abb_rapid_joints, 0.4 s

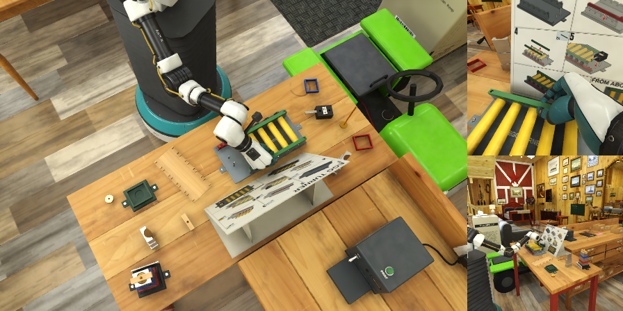R joints 50 21 71 32 -68 33, 708 -345 55, 28 52 -80, 89 -46 1, 2, tips 16 35 125, 16 58 126, 7 45 65, -10 42 57, -22 41 52. Torso joints 272. Base. Camera 816 -847 1315, -17 32 -93, 84 54 3
MoveAbsJ [49.8,21.2,71.2,31.7,-68.0,32.9], vmax, fine, tool0;
g_MoveTo 1.9;
Set_thumb [16.1,34.6,124.5];
Set_index [15.7,58.2,125.7];
Set_middle [6.7,44.9,64.9];
Set_ring [-9.7,42.1,57.2];
Set_little [-22.1,41.0,52.0];
Set_torso [271.9];
Set_base [0.0,0.0,0.0];

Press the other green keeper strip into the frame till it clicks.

g_MoveTo 3.0;
Set_thumb [16.1,33.0,124.6];
Set_index [15.7,59.8,125.7];
Set_middle [6.6,45.0,64.5];
Set_ring [-9.7,42.1,56.7];
Set_little [-22.3,41.0,51.4];
